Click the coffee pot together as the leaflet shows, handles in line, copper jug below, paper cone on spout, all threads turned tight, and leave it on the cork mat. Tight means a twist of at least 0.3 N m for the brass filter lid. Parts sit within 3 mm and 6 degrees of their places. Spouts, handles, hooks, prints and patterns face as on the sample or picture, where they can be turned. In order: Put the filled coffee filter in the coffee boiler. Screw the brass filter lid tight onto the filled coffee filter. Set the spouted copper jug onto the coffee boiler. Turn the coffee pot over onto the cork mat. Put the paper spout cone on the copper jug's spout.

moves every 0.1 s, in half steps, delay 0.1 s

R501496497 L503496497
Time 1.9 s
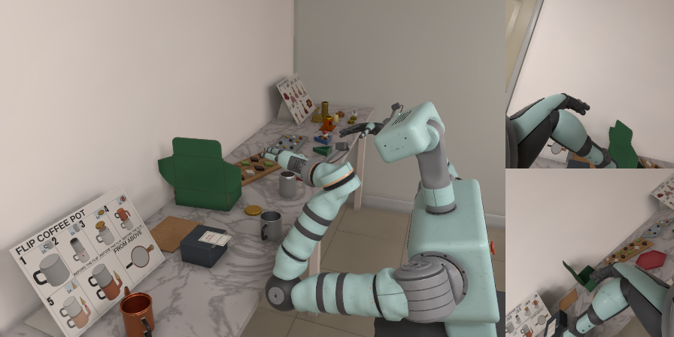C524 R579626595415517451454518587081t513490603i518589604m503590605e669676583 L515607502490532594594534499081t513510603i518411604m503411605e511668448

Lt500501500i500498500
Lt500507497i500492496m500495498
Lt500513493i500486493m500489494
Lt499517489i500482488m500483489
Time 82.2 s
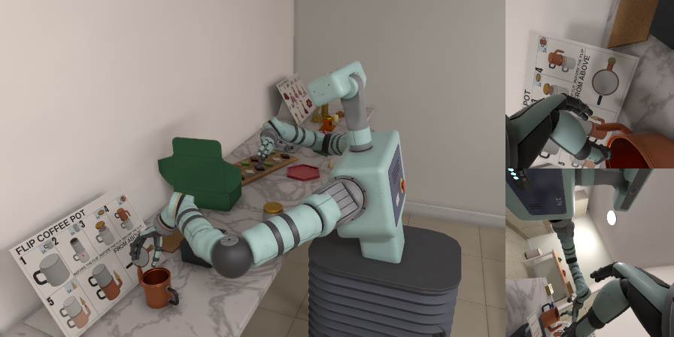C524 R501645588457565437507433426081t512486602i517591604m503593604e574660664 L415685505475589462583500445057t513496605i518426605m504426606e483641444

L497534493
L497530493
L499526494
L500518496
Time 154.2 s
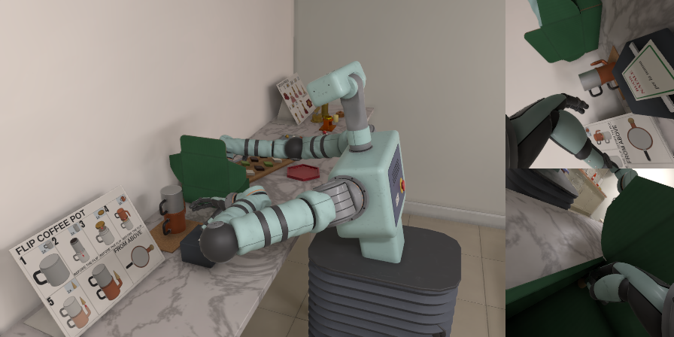C524 R469702635503600499491499400000t528566580i524590604m504533554e538656643 L451669537415545474535513407081t512513602i518408603m503407604e476638456

hold
Ri500503497
Ri500503498
Ri500499500
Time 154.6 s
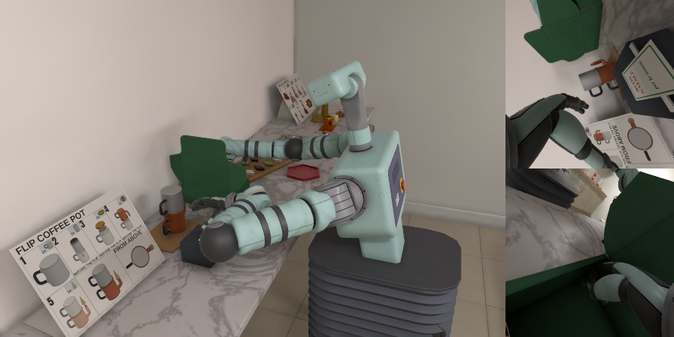C524 R469702635503600499491499400000t528566580i524593600m504533554e538656642 L451669537415545474535513407081t512513602i518408603m503407604e476638456

Ri500498502
Ri500497502
hold
Ri500500501
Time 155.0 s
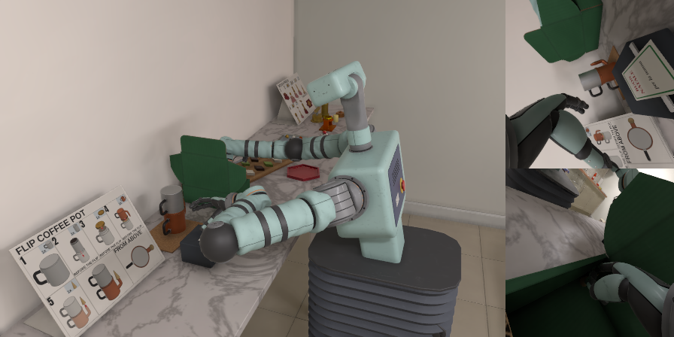C524 R469702635503600499491499400000t528566580i524591602m504533554e538656642 L451669537415545474535513407081t512513602i518408603m503407604e476638456

hold
Ri500501500
hold
R504498500
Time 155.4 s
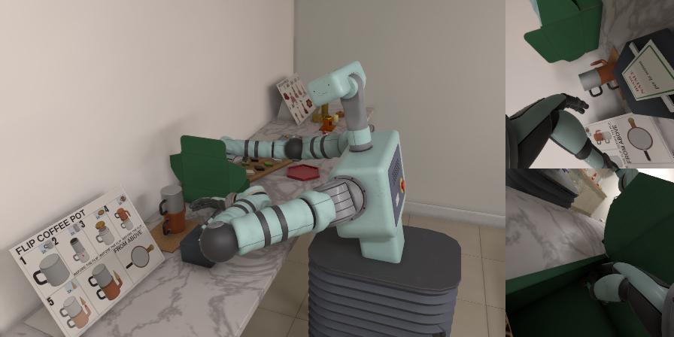C524 R469702635503600499491499400000t528566580i524592602m504533554e538656642 L451669537415545474535513407081t512513602i518408603m503407604e476638456

R504502500
R502506499
R502506499
R504502498
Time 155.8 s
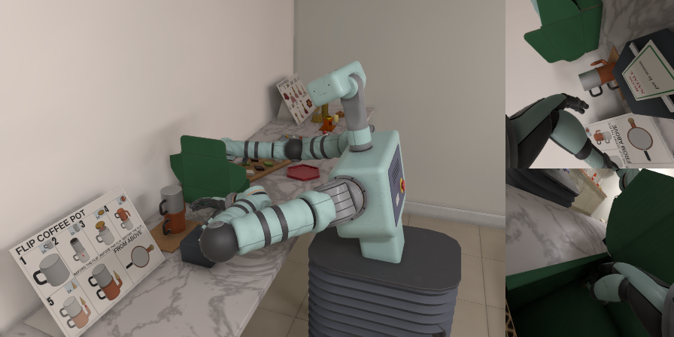C524 R469704635503600499491499400000t528566580i524592602m504533554e537657642 L451669537415545474535513407081t512513602i518408603m503407604e476638456

R504500498
hold
hold
R504496500504502498500
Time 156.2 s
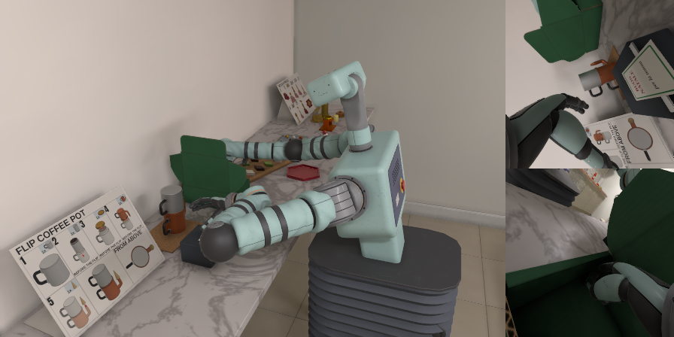C524 R469705635503600499491499400000t528566580i524592602m504533554e537657642 L451669537415545474535513407081t512513602i518408603m503407604e476638456

R506494499508504499500
R508494499509508500500
R506494499509508500500
R505494498509508500500
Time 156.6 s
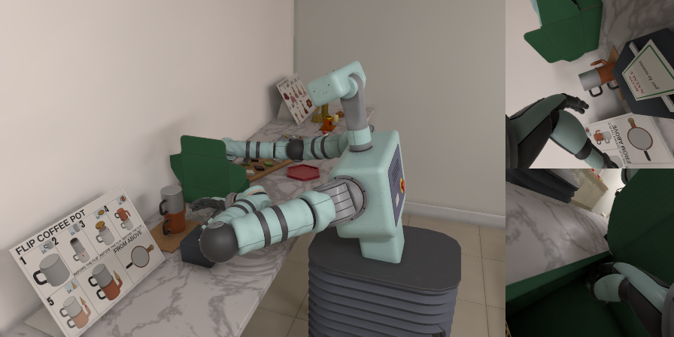C524 R470704635503600505486506401000t528566580i524592602m504533554e540658644 L451669537415545474535513407081t512513602i518408603m503407604e476638456

R505494498511508500500
R505496498509508500500
R506496499508508499500
R507496501508508499500
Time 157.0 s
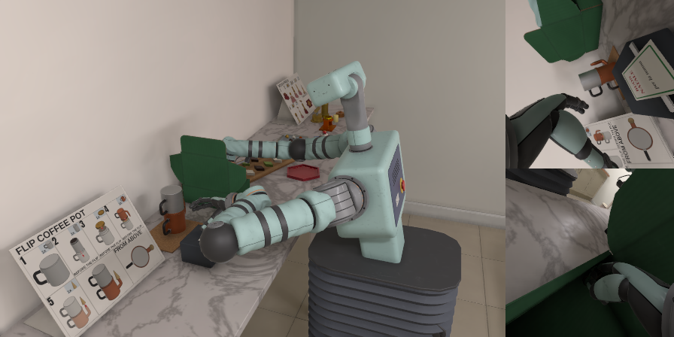C524 R471704635505599512480513403000t528566580i524592602m504533554e543658647 L451669537415545474535513407081t512513602i518408603m503407604e476638456

R504496500509508500500
R504496500509508500500
R504496500508508499500
R504496500508510499500
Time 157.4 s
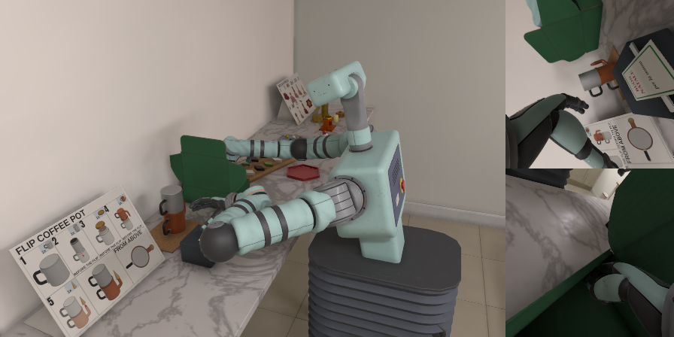C524 R471704636506598519474520405000t528566580i524592602m504533554e544658648 L451669537415545474535513407081t512513602i518408603m503407604e476638456

R503496503509510500500
R502498505506510499500
R502498510504512498500
R501498513502510499500
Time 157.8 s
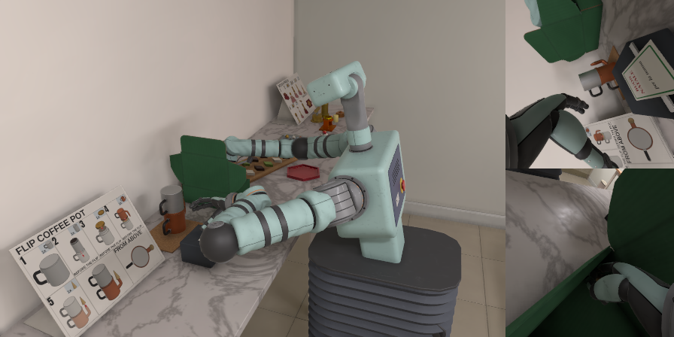C524 R471704637509597523467525409000t528566580i524592602m504533554e545658649 L451669537415545474535513407081t512513602i518408603m503407604e476638456

R501498513500508500500
R499496512501506502500
R500496509
R500496504500502500500
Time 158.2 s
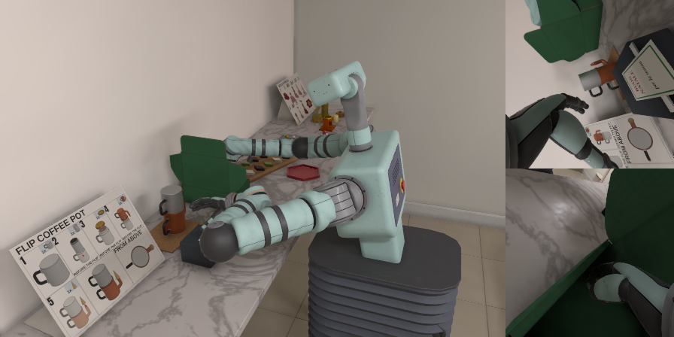C524 R471704640509597523463525411000t528566580i524592602m504533554e546658649 L451669537415545474535513407081t512513602i518408603m503407604e476638456

hold
hold
hold
R502498504500504500500
R500498509500508500500
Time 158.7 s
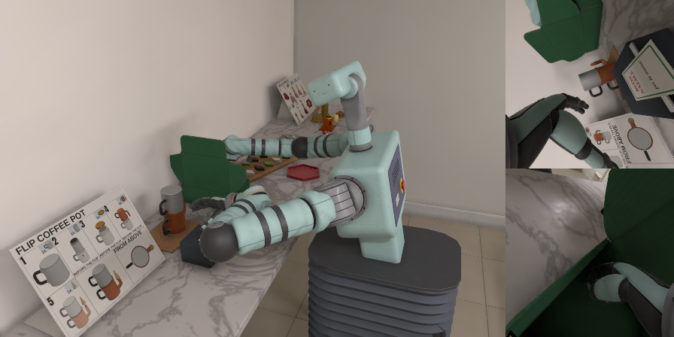C524 R471704640510597523462525411000t528566580i524592602m504533554e545658649 L451669537415545474535513407081t512513602i518408603m503407604e476638456

R499496512500508500500
R499496513501510502500
R499496513501510502500
R499496512500510500500
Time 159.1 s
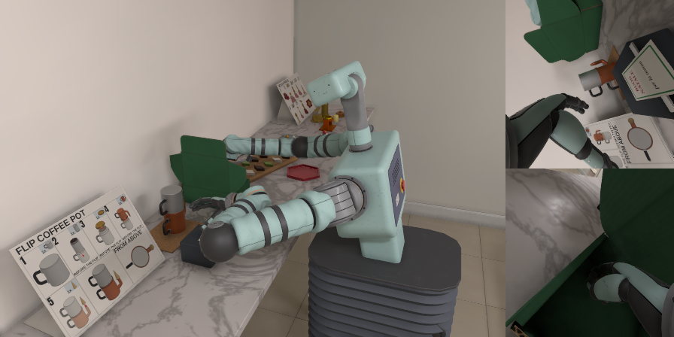C524 R470704643511597522455525414000t528566580i524592602m504533554e546657650 L451669537415545474535513407081t512513602i518408603m503407604e476638456

R500496509500508500500
R501494506500508500500
R504480500500508500500
R508464494498510501500
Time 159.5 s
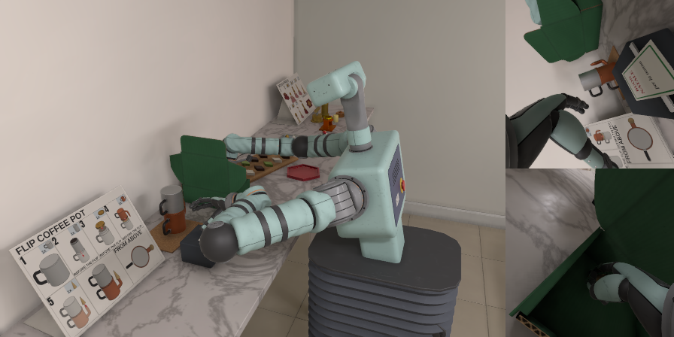C524 R469703645513597521450525417000t528566580i524592602m504533554e546656650 L451669537415545474535513407081t512513602i518408603m503407604e476638456

R514454492495518504500e521482523
R516450493493528508500
R517452494491532509500
R515456495490534507500
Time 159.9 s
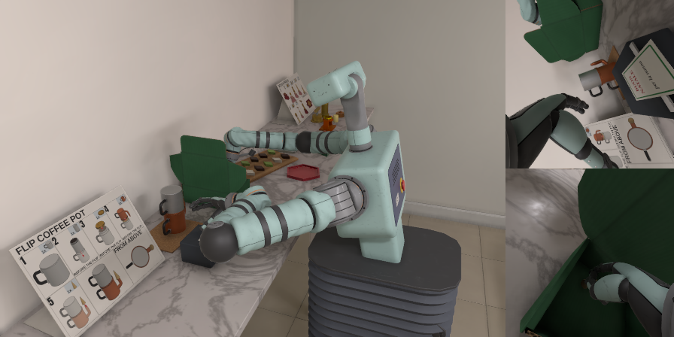C524 R472694643512598515436519426000t528566580i524592602m504533554e553653657 L451669537415545474535513407081t512513602i518408603m503407604e476638456

R511460495491534509500
R506464495491534510500
R503470497493530508500
R501476497494524507500
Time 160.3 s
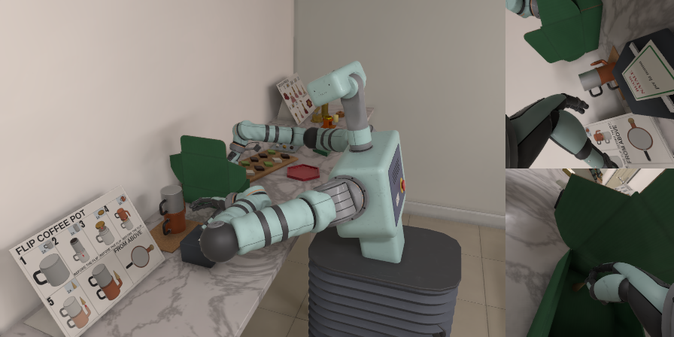C524 R473686642508599506418510444000t528566580i524592602m504533554e560651661 L451669537415545474535513407081t512513602i518408603m503407604e476638456

R501484497498514505500
hold
hold
hold
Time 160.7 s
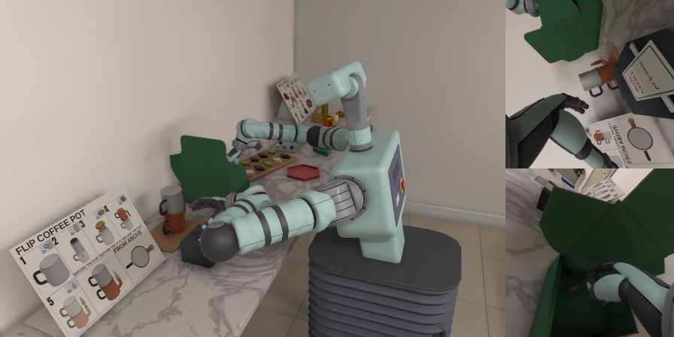C524 R473683642506600504413507451000t528566580i524592602m504533554e561651662 L451669537415545474535513407081t512513602i518408603m503407604e476638456

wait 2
Rt499494507i499500501m500499504
Rt497477519i497499501m500499518
Rt492448526i495497502m500522544
Rt489439519i495497502m499550546
Rt488446506m499550531
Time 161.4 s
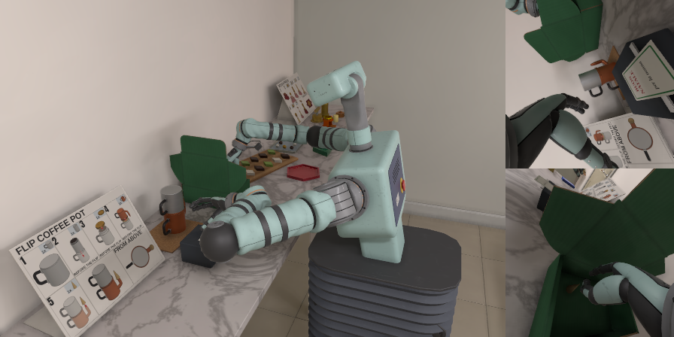C524 R473683642506600504413507451019t524534603i521591603m504539587e561651662 L451669537415545474535513407081t512513602i518408603m503407604e476638456

Rt491467497m499534509
Rt495484496i499499500m500518500
hold
R502498499497502499500t499504500i500497500m500498499
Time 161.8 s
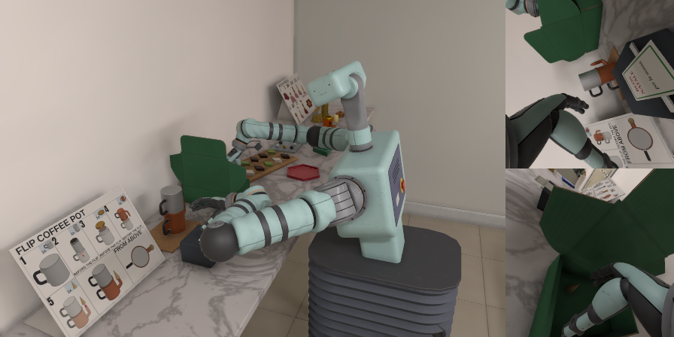C524 R473683642506600504413507451081t513491604i518587605m503586606e561651662 L451669537415545474535513407081t512513602i518408603m503407604e476638456

R494498501491512500500t500511501i500493500m500489499
R483500501487522499500t500516501i500491500m500489500
R478500499482528499500t500513500i500492499m500488500
R478502499479530498500t500512500i500491499m500488500
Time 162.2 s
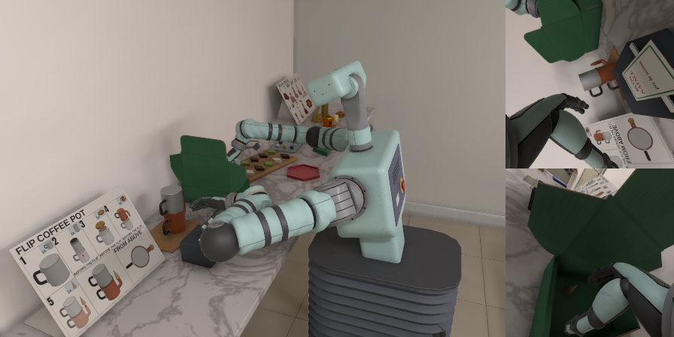C524 R470684642507600495408504461062t513503605i518577606m504577605e560651661 L451669537415545474535513407081t512513602i518408603m503407604e476638456

R478502501478532501500t500506500i500490500m500488500
R478504499480530500500t500507500i500489500m500495500
R480512496482526499500i500495500m500495500
R484522494485522500500i500496500
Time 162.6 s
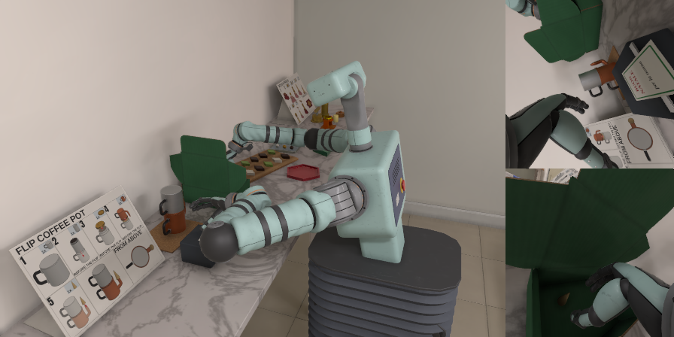C524 R465685641505597478402501483041t513512604i518565605m504566605e558654660 L451669537415545474535513407081t512513602i518408603m503407604e476638456

R494528492492514501500m500498500
R500528491t500506499i500495499m500498499
R503514492t500501500i500499500m500499500
R503502497500500500500
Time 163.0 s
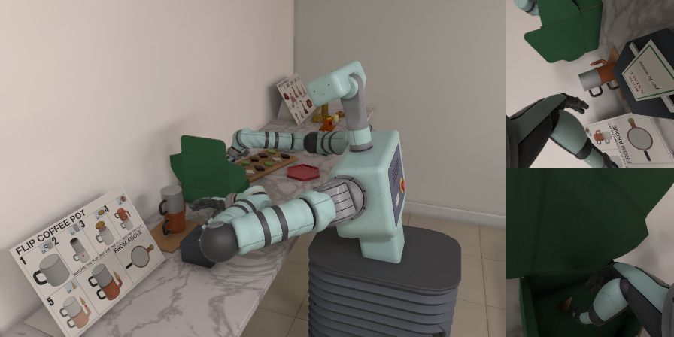C524 R463692640503596473400500491033t513517604i518562605m504563605e558657659 L451669537415545474535513407081t512513602i518408603m503407604e476638456

Rm500501500
hold
R502498499
R502510495
R502522490
